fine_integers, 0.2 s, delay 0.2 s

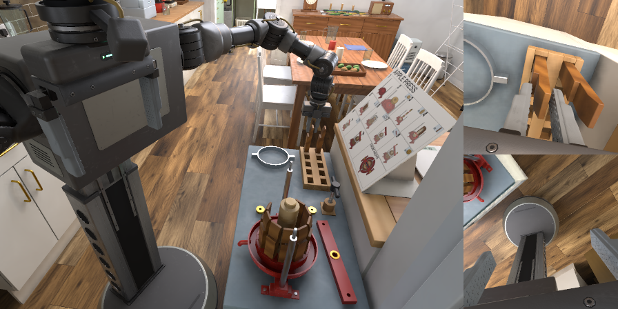R 341 -183 1316, 0 0 -100, 0 -100 0, 110. L 377 692 902, 1 0 -100, 91 41 0, 22. Base. Camera 607 -345 1502, -42 68 -60, 85 53 1
34117,-18257,131603,-31395,7,-24,11000,37728,69188,90178,17080,26308,24,2191,0,0,0

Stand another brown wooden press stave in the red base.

34107,-18301,131596,-31391,0,-21,11000,37737,69204,89953,17074,26306,45,0,0,0,2
